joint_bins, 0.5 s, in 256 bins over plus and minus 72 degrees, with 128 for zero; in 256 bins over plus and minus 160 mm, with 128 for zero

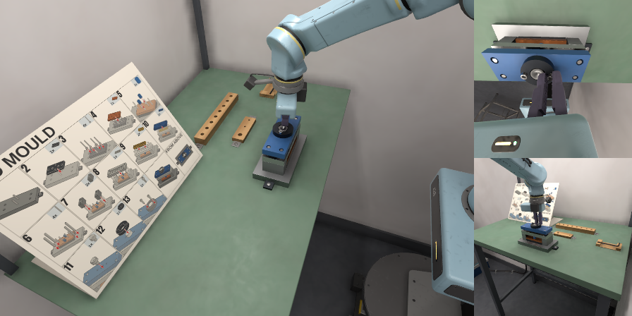R joints -22 34 -30 95 2 66 132, 588 15 123, 0 0 -100, 25 -97 0, 9. Torso joints 516. Camera 440 576 570, 33 -62 -71, -91 -41 -6

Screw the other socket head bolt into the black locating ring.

118 132 112 129 138 132 173 46 128
